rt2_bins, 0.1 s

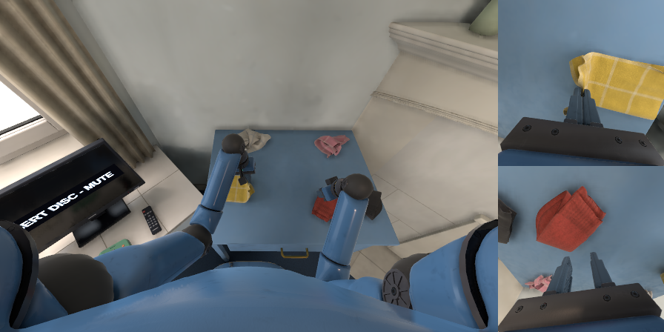R 425 -307 274, 37 0 -93, -32 94 -13, 36. L 493 6 264, -1 -20 -98, 6 98 -20, 5. Base. Head 0 56. Camera 101 0 948, 56 0 -83, 0 -100 0

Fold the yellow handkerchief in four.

0 128 128 128 128 128 128 158 128 135 129 119 130 128 237 128 128 128 128 128
